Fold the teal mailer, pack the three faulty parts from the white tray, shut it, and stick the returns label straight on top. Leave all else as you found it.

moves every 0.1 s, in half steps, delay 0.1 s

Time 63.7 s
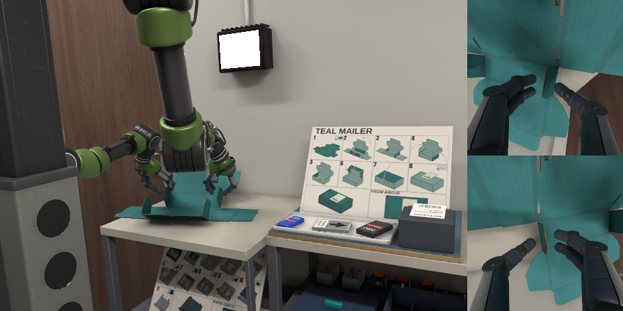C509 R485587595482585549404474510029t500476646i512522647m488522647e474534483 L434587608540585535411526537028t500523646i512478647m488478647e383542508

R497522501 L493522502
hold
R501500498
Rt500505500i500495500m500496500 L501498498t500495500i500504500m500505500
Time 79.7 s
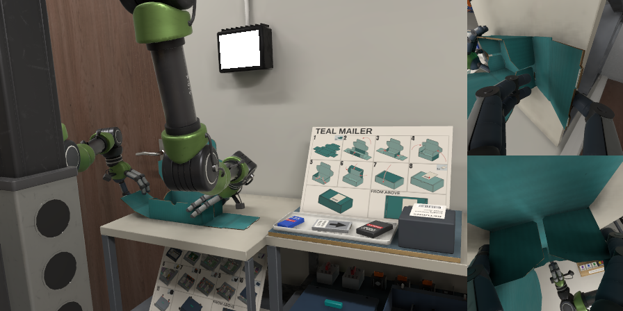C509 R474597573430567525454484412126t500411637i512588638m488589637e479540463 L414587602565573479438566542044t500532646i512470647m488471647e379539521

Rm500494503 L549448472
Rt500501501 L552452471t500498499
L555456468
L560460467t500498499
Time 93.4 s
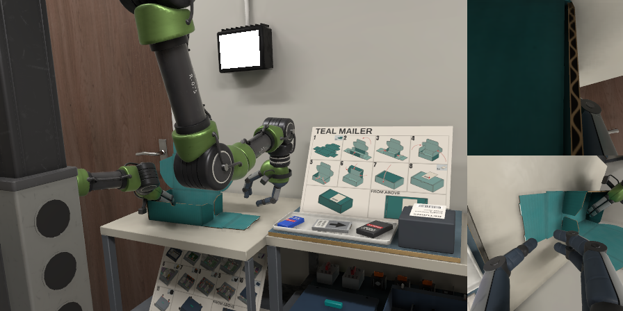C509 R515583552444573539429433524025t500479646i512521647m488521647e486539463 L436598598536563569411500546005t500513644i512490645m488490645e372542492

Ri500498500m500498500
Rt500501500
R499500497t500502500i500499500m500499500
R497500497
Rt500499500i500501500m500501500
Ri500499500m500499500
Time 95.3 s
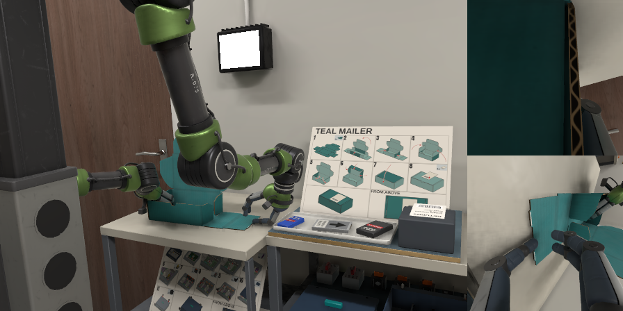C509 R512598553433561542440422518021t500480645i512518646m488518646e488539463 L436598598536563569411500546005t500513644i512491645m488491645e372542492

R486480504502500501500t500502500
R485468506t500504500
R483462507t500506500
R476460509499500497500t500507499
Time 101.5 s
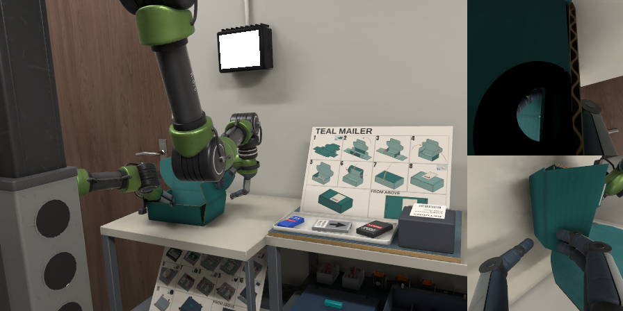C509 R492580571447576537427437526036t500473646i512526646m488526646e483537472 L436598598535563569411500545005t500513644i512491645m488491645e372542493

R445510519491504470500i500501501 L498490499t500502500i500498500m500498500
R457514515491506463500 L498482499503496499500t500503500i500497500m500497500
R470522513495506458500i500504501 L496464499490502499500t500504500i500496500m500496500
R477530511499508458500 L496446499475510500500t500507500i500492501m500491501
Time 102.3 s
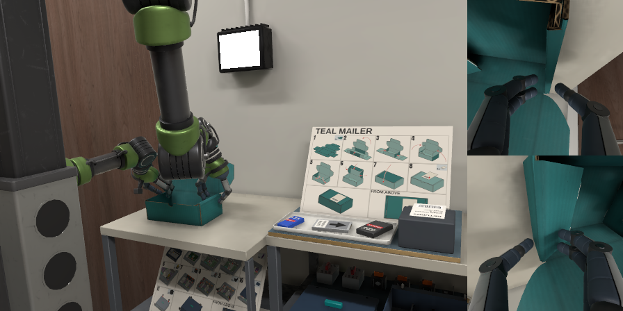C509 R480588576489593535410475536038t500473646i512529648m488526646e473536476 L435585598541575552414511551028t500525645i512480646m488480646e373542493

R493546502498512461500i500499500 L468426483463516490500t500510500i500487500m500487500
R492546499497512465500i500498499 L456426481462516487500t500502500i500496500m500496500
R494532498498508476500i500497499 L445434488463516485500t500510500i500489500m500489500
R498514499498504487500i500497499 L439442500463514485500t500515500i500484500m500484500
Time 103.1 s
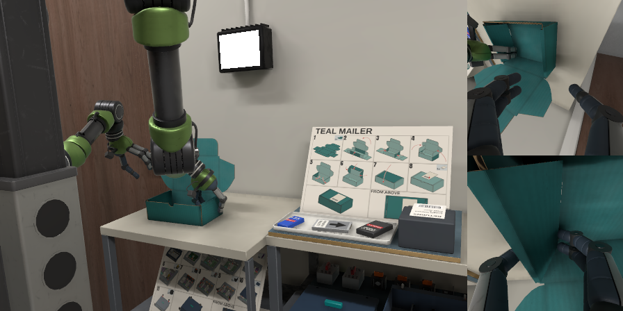C509 R480598577516593534410500544037t500473646i512527647m488526646e467534481 L417564598559580505430549551077t500548645i512454647m488453647e379542505

L447480526476510490500
hold
L494496498
hold
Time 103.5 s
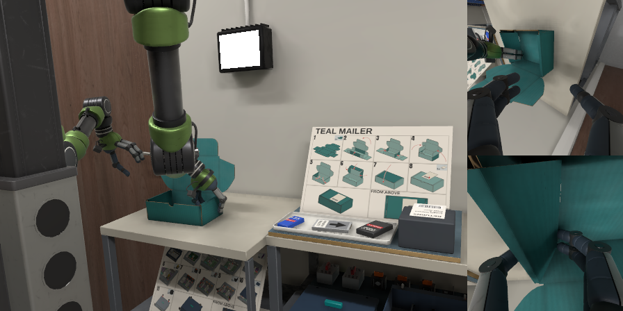C509 R479598577516593533410500544037t500472646i512527647m488526646e467534481 L408561602564576490436560548079t500549645i512453647m488452647e378540519

Ri500498499
hold
hold
R501498498
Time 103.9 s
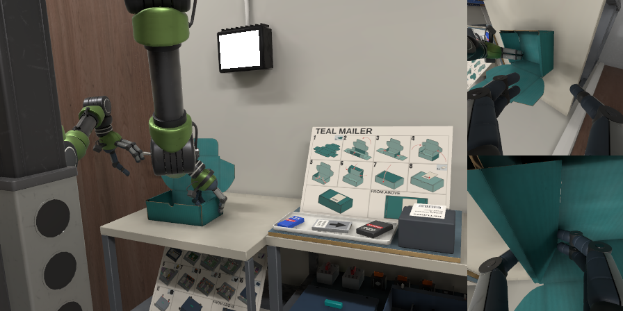C509 R480598577516593533410500544037t500472646i512526646m488526646e467534481 L408561602564576490436560548079t500549645i512453647m488452647e378540519

R503498497
Rt500500499
hold
Rt500501499i500498500
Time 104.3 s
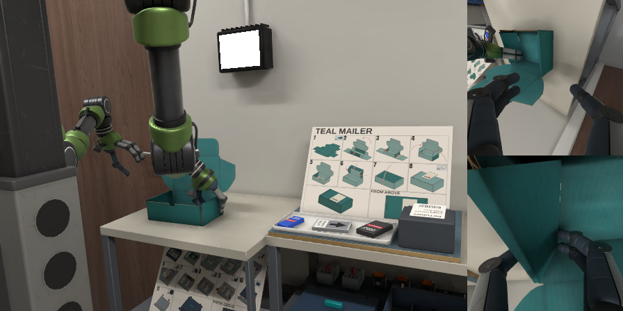C509 R480598577516593533410500544038t500472645i512526646m488526646e467534481 L408561602564576490436560548079t500549645i512453647m488452647e378540519

hold
Rt500502500i500499500m500499500
R501498496502500501500t500508498i500494499m500494499
R504498495505500504500t500518494i500486496m500486496
R506498494507500504500t500527489i500478493m500479493
R509498492509500505500t500523490i500479492
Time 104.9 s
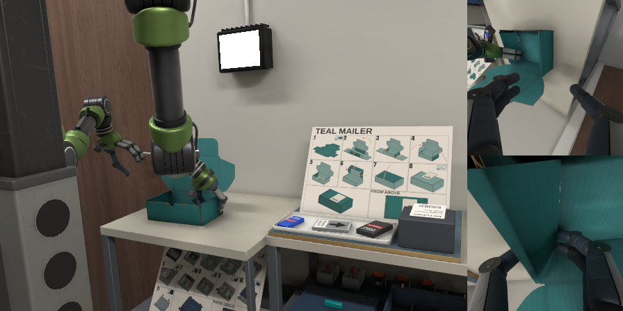C509 R480598577516593534410499544028t500477644i512524646m488521645e467535480 L408561602564576490436560548079t500549645i512453647m488452647e378540519

R509498492508500507500t500518493i500481493m500482494
R509498492508500507500i500483494m500483494
R509500492508500507500t500512496i500487496m500485495
R506500494509500505500t500509498i500490497m500488496
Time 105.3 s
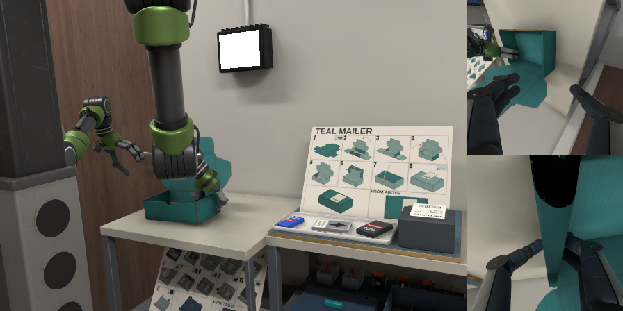C509 R481597576512591539410493544004t500490639i512511642m488511643e469536476 L408561602564576490436560548079t500549645i512453647m488452647e378540519

R506498494509500505500t500507499i500492498m500490497
R509498492509500505500t500508498i500491497m500489496
R508498494507500504500t500509497i500490496m500488495
hold
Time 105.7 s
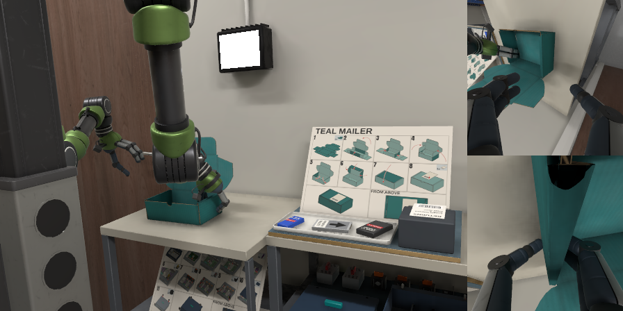C509 R482597575509590544410488543004t500490641i512511644m488511644e470538473 L408561602564576490436560548079t500549645i512453647m488452647e378540519

R501498496t500510497i500489496m500487494
hold
hold
Rt500511496i500488495m500485494
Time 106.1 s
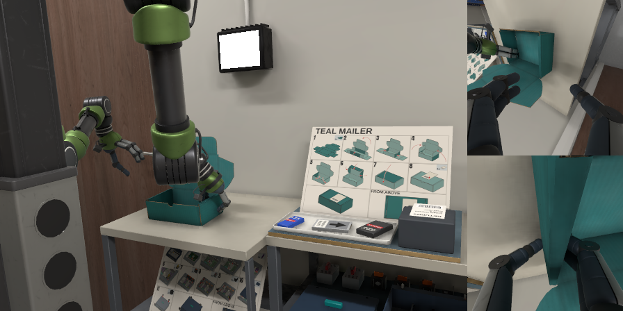C509 R483597575508589545411486543004t500490642i512511645m488511644e470538472 L408561602564576490436560548079t500549645i512453647m488452647e378540519

hold
hold
R499500496510504491500t500507498i500490496m500487495
R497502495520506479500t500505499i500492497m500489495
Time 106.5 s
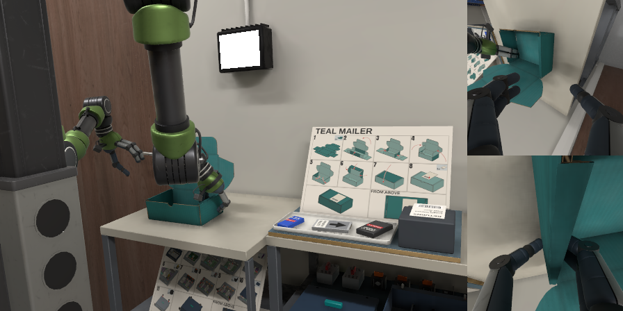C509 R483597575508589545411487543004t500490642i512511645m488511645e470538472 L408561602564576490436560548079t500549645i512453647m488452647e378540519

R496502494527508471500t500503500i500494498m500491496
R496502494527508469500t500503500i500495498m500492496
R496502494527508469500t500503500i500497499m500493497
R497502495526506473500t500505499i500496499
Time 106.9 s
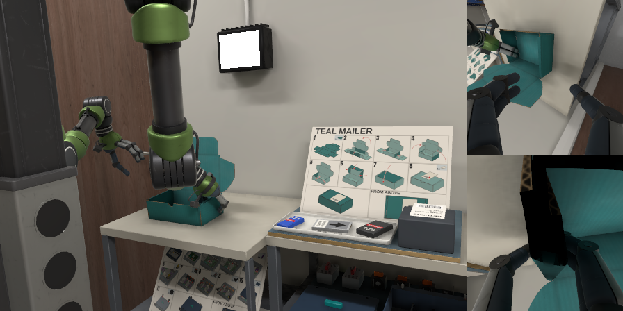C509 R483598575523580555411494545005t500487644i512510645m488510645e468539468 L408561602564576490436560548079t500549645i512453647m488452647e378540519

R497502495524504479500i500497500
R499502496520502486500
R499504496516500491500m500494498
R499502497515500494500
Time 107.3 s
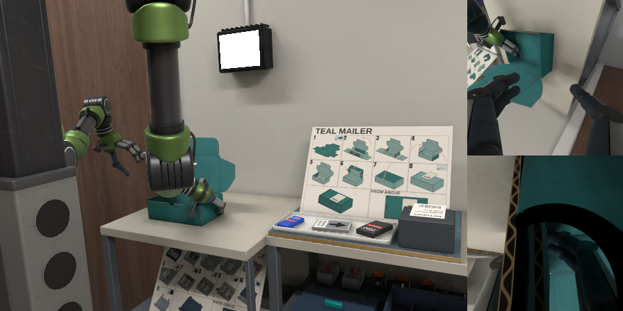C509 R482598575536567565412500548005t500487645i512510645m488509645e467540465 L408561602564576490436560548079t500549645i512453647m488452647e378540519

R499504496510500495500i500496499
Rt500507497m500493497
Rt500508497i500495498m500492496
hold
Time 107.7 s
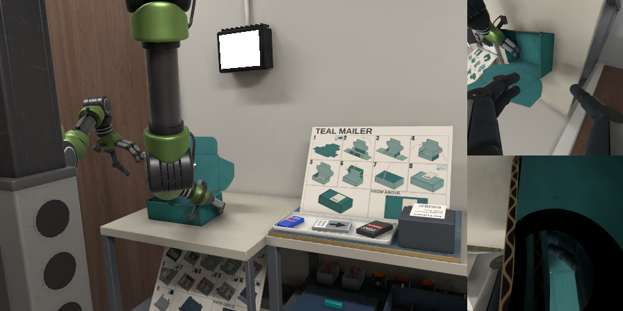C509 R482597575537562569412500548005t500487645i512510646m488510645e467540464 L408561602564576490436560548079t500549645i512453647m488452647e378540519

hold
R503510497505500497500
R503516497508500496500
R501520496
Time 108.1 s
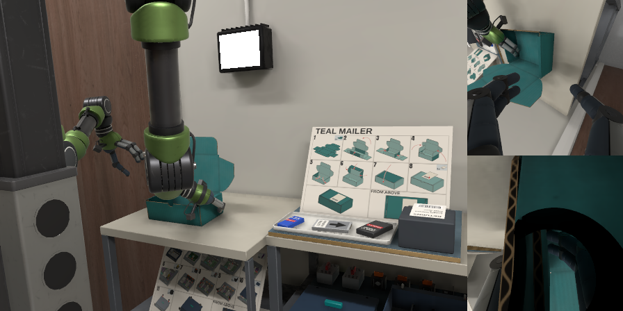C509 R482598575537563569412500547005t500487645i512509645m488509645e467540464 L408561602564576490436560548079t500549645i512453647m488452647e378540519

R501524496508500494500t500509496i500495498m500495498
R504526495
R504530495511502493500
hold
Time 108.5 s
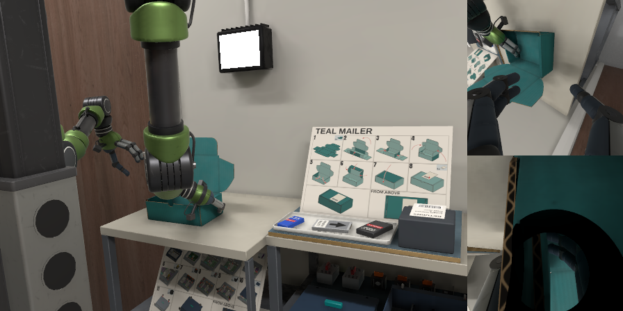C509 R482598575536564568412499547005t500488645i512509645m488510645e467540465 L408561601564576490436560548079t500549645i512453647m488452647e378540519

R504526493
R504520493513502492500
R504512493511502491500
R504504493
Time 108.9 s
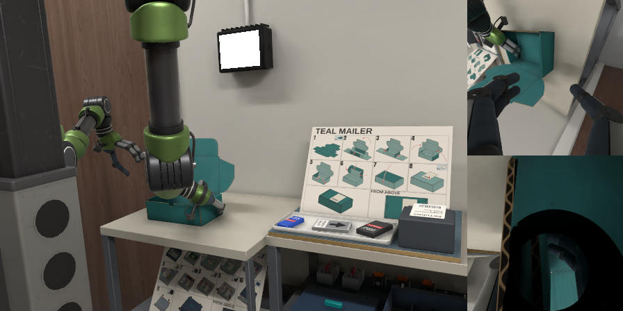C509 R482599575535565568412499547005t500488644i512509645m488510645e467540465 L408561602564576490436560548079t500549645i512453647m488452647e378540519

R504500493509502492500
R504498493
R502500494
L501498496
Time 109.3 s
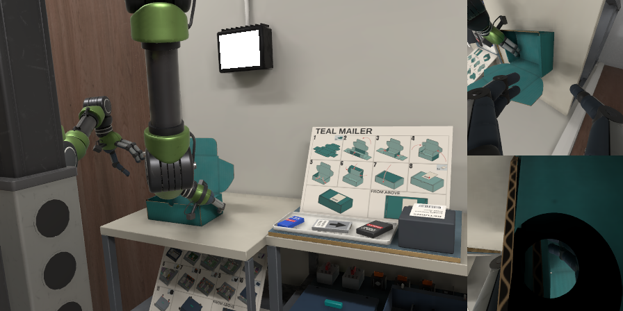C509 R482598575536564568412500547005t500488644i512510645m488510645e467540465 L408561602564576490436560548079t500549645i512453647m488452647e378540519

hold
hold
R503500497t500506498i500495499m500495499
R503496497t500502499i500498499m500498499
R503492497t500499500i500501500m500501500
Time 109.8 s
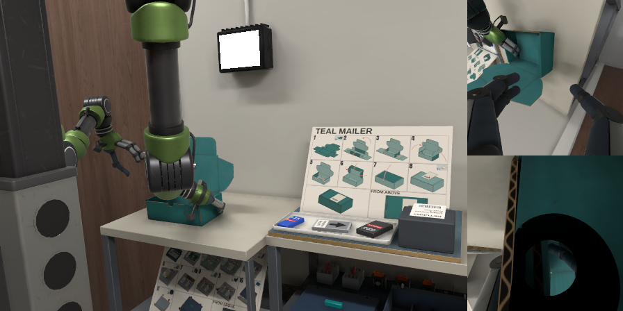C509 R482598575537563569412500547005t500488644i512510646m488510646e467540464 L408561602564576490436560548079t500549645i512453647m488452647e378540519

R501482496503500499500t500498500i500502500m500502500
R499452496t500497500i500503500m500504500
R498424493500498500500t500496500i500504500m500504500
R502416488495496503500t500493500i500508500m500507500
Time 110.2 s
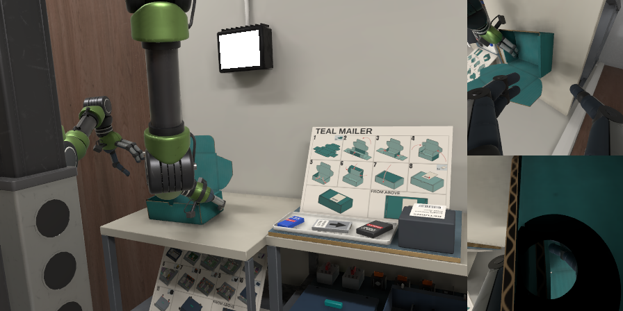C509 R482594575537562569412500547010t500485645i512512646m488512646e467540463 L409561602564576490436560548079t500549645i512453647m488452647e378540519

R506428483486494504500i500508501m500507501
R512454477477488507500t500496501
R513474473470484509500t500498501
R517486470465482511500m500502500
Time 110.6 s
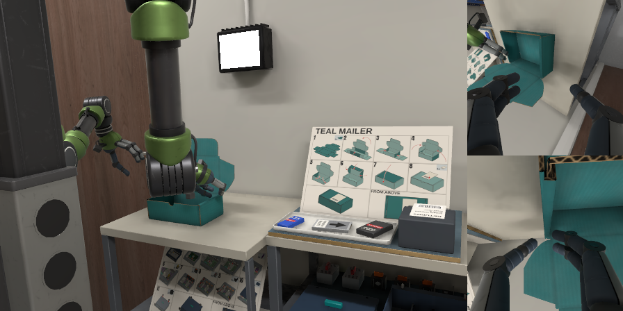C509 R483581572533568566410501544024t500479645i512520646m488520646e469541459 L408561602564576490436560548079t500549645i512453647m488452647e378540519

R517488470463482511500
R518490470462482513500
R517490470462482513500
R518490470462482513500
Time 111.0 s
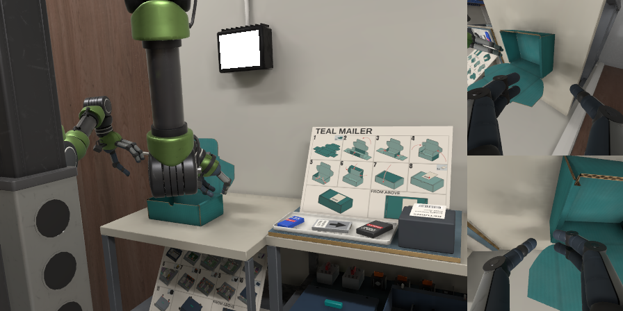C509 R486580567521583551406504533026t500478646i512521647m488521646e470541459 L409561602564576490436560548079t500549645i512453647m488452647e378540519

R516488472461482510500
R516490472461482510500
R518490470463482511500
R528492467463484511500
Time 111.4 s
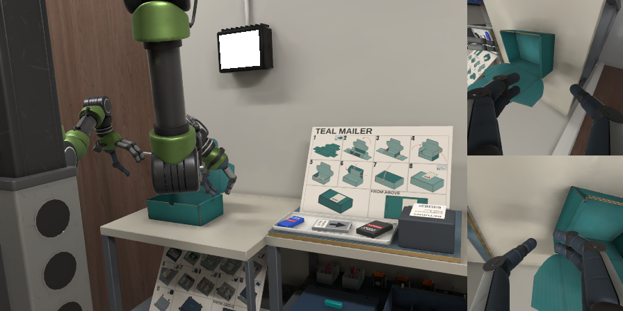C509 R488578561510595531402503521026t500478646i512521647m488521646e471540462 L409561602564576490436560548079t500549645i512453647m488452647e378540519

R540492463466486512500t500496500i500504500m500504500
R561494455474496508500t500493500i500508500m500507500
R583494448486506504500t500496500i500504500m500503500
R602498441493512502500t500491500i500510500m500509500
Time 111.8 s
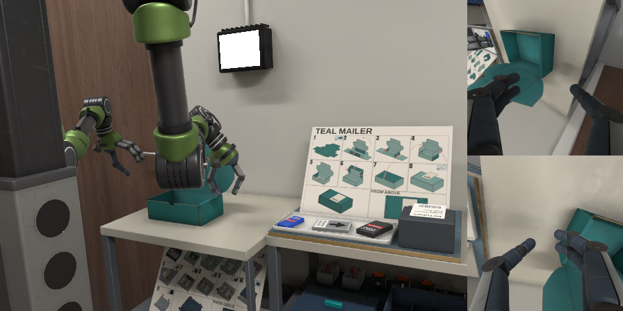C509 R495577555501599511401500512032t500475646i512524647m488524647e474540466 L408561602564576490436560548079t500549645i512453647m488452647e378540519

R611498438496514501500t500497500i500503500m500503500
R616498438496514501500t500489500i500511500m500511500
R616498438496514501500t500497500i500503500m500503500
R615496440496514499500t500490500i500510500m500510500
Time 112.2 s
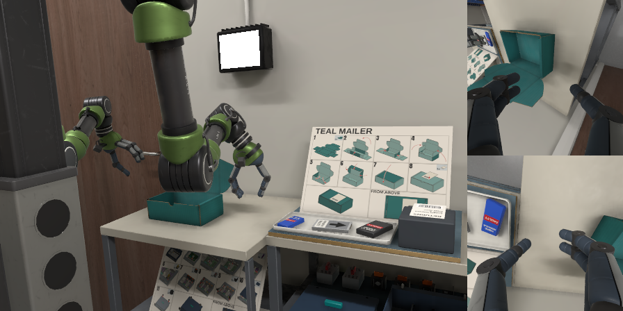C509 R514577544500600507402499520046t500468646i512531647m488531647e477540462 L409561602564576490436560548079t500549645i512453647m488452647e378540519

R613498439496514499500t500497500i500503500m500503500
R613498439496514499500t500489500i500511500m500511500
R616498438494514500500t500497500i500503500m500504500
R616496438494514500500t500490500i500511500m500511500
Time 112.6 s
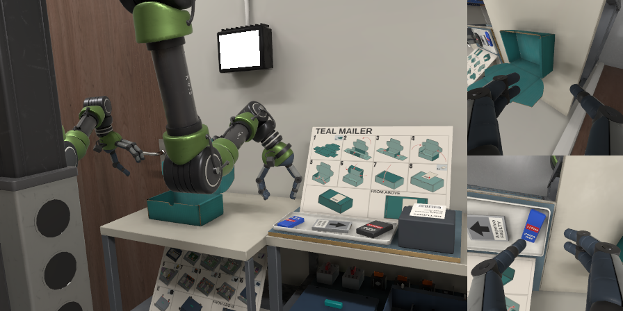C509 R535576533500600505404499528062t500460646i512539647m488539647e481541460 L409561602564576490436560548079t500549645i512453647m488452647e378540519

R615496440494514500500t500496500i500504500m500504500
R613496439496514501500t500489500i500512500m500511500
R608496443496514499500t500483500i500517500m500517500
R573498457t500482500i500519500m500519500
